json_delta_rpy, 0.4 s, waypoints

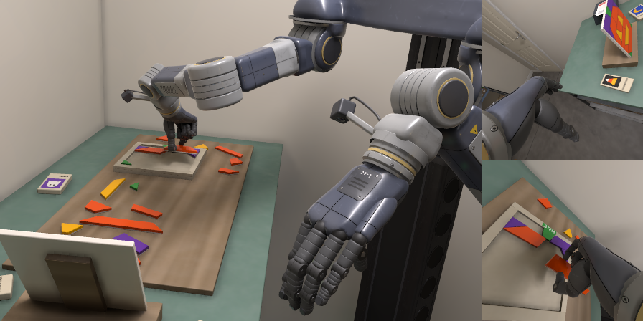R 246 -519 59, -9 12 -99, -81 -59 0, 18, tips 17 24 107, 17 68 108, 6 45 63, -10 43 56, -22 42 51. L 517 278 198, 0 0 -100, -100 0 0, 96, tips 15 12 123, 21 -106 124, 4 -106 125, -13 -107 122, -28 -104 102. Base. Camera 911 596 517, -58 -73 -35, -80 60 7

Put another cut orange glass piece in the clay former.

{"right": {"position": {"x": -13.7, "y": -44.8, "z": -12.0}, "rotation": {"roll": -0.6, "pitch": 0.0, "yaw": 10.5}, "grip": 0.02, "thumb": {"thumb_x": 0.1, "thumb_y": 8.0, "thumb_z": -3.1}, "index": {"index_x": 1.3, "index_y": -8.9, "index_z": -3.4}, "middle": {"middle_x": 0.0, "middle_y": -1.0, "middle_z": 0.8}, "ring": {"ring_x": -0.2, "ring_y": 0.3, "ring_z": -0.2}, "little": {"little_x": 0.5, "little_y": -0.4, "little_z": 0.8}}, "left": {"position": {"x": -0.1, "y": 0.3, "z": 0.2}, "rotation": {"roll": 0.0, "pitch": -0.1, "yaw": 0.0}}, "base": {"forward": 0.2, "left": 0.2, "turn_left": 0.0}}
